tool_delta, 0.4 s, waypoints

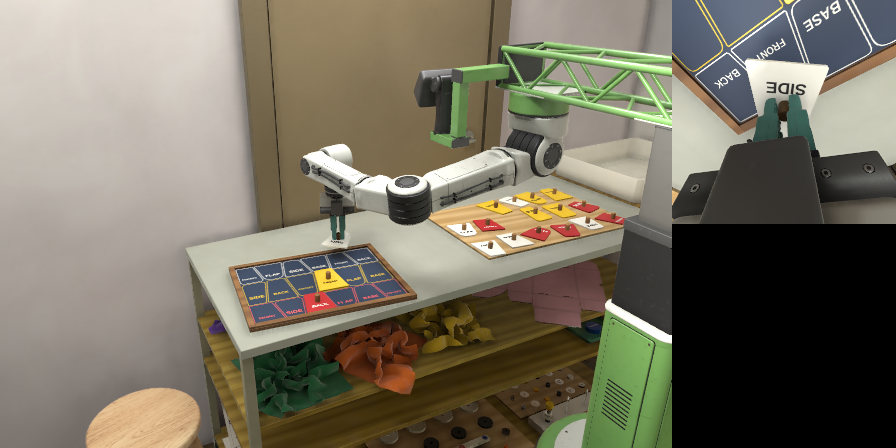R -13 684 1522, 1 100 0, -100 1 4, 12. Base. Camera 762, -1 39 92, 100 3 0

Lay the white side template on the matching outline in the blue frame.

R554594509499499445488 B500500500
